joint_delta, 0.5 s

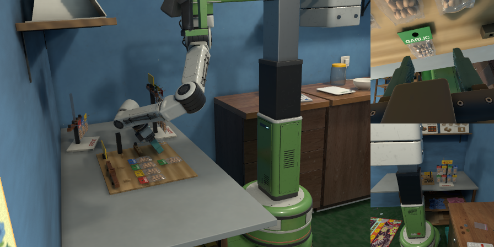R joints -69 61 116 104 -77 -96 -45, 561 27 882, -51 -2 -86, 1 -100 2, 64. Torso joints 548. Base. Camera 899 1550 1459, -29 -91 -29, -95 31 -6

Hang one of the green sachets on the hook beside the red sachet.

R482494527449498499548500 B500500500
